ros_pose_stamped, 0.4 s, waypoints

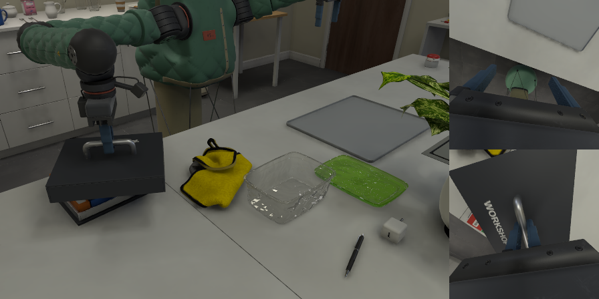R 660 -869 173, 0 -1 -100, 79 -61 1, 13. L 634 97 306, 0 0 -100, 0 -100 0, 110. Base. Camera 1334 -1222 573, -59 64 -50, 73 68 0
right_pose: {position: {x: 0.6597, y: -0.8692, z: 0.1728}, orientation: {x: 0.897, y: 0.442, z: 0.000, w: 0.003}}
right_gripper: {position: 0.0132}
left_pose: {position: {x: 0.6337, y: 0.0970, z: 0.3064}, orientation: {x: -1.000, y: 0.000, z: 0.001, w: 0.001}}
left_gripper: {position: 0.1100}
base: {forward: 0.0000, left: 0.0000, turn_left: 0.000}

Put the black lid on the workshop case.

right_pose: {position: {x: 0.5869, y: -0.8541, z: 0.1594}, orientation: {x: 0.776, y: 0.631, z: -0.001, w: 0.001}}
right_gripper: {position: 0.0004}
left_pose: {position: {x: 0.6335, y: 0.0968, z: 0.3065}, orientation: {x: -1.000, y: 0.000, z: 0.001, w: 0.001}}
